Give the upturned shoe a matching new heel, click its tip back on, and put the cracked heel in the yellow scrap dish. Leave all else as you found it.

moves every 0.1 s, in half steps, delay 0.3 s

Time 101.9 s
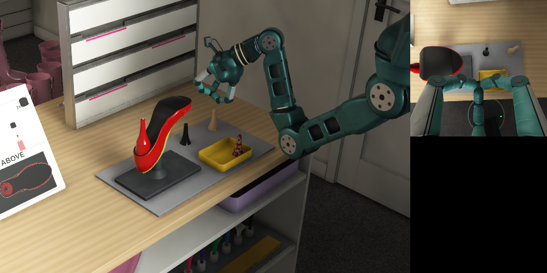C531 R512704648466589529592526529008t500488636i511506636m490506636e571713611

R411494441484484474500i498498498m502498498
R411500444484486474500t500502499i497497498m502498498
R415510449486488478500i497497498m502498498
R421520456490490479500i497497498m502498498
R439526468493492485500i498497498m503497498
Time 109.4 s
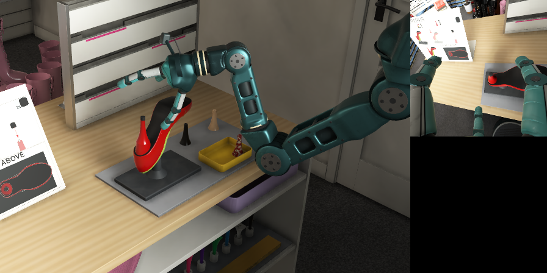C531 R476686610434571526574554540148t500416652i573542653m427542653e555713590

done
